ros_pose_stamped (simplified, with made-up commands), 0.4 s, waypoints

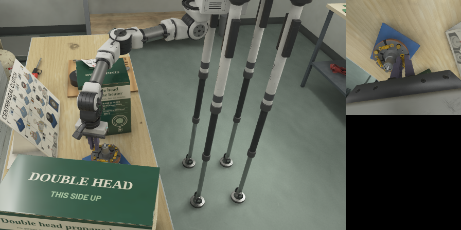R 691 467 118, 0 -1 -100, 96 -29 0, 9. Base. Camera 556 1378 1035, -14 -76 -64, -99 13 6
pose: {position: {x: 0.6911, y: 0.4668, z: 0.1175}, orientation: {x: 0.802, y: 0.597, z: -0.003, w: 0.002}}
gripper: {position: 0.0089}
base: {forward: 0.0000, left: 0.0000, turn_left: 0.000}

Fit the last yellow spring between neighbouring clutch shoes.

pose: {position: {x: 0.6911, y: 0.4667, z: 0.1045}, orientation: {x: 0.802, y: 0.597, z: -0.002, w: 0.001}}
gripper: {position: 0.0000}
base: {forward: 0.0001, left: -0.0001, turn_left: 0.000}
